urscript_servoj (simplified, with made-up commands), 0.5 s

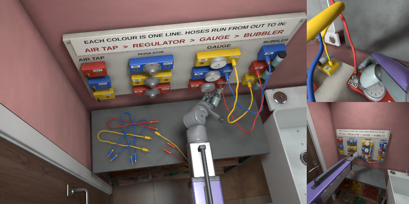R joints 10 86 100 130 46 54, 748 -271 238, 70 -70 10, -3 -17 -99, 0, tips 18 40 121, 18 64 123, 7 32 70, -8 29 64, -17 31 56. Torso joints 686. Base. Camera 327 128 1277, 38 -9 -92, -24 -97 0
servoj([0.1749, 1.4994, 0.100, 2.2624, 0.8105, 0.9442])
rq_move(255)
set_thumb([0.018, 0.040, 0.121])
set_index([0.018, 0.064, 0.123])
set_middle([0.007, 0.032, 0.070])
set_ring([-0.008, 0.029, 0.064])
set_little([-0.017, 0.031, 0.056])
set_torso([0.686])
set_base([0.000, 0.000, 0.0000])

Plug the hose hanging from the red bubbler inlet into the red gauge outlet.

servoj([0.1763, 1.4985, 0.100, 2.2611, 0.8022, 0.9442])
set_index([0.018, 0.065, 0.123])
set_ring([-0.008, 0.029, 0.065])
set_little([-0.016, 0.031, 0.057])
set_base([0.000, 0.000, 0.0001])
